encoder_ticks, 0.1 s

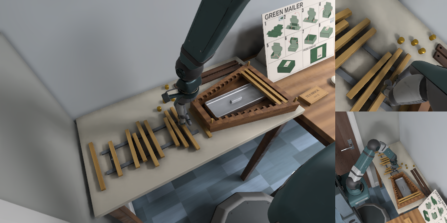R joints -17 45 111 21 25, 464 151 40, -56 9 -82, 82 -10 -56, 0, tips 33 62 108, 20 42 64, 5 43 114. Torso joints 686. Base. Camera 142 357 594, 58 -25 -78, -49 -87 -9
1858,2556,3316,2287,2327,0,33,62,108,20,42,64,5,43,114,686,0,0,2048

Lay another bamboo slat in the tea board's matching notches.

1857,2574,3310,2275,2328,0,32,63,108,20,42,64,5,43,114,686,0,0,2048
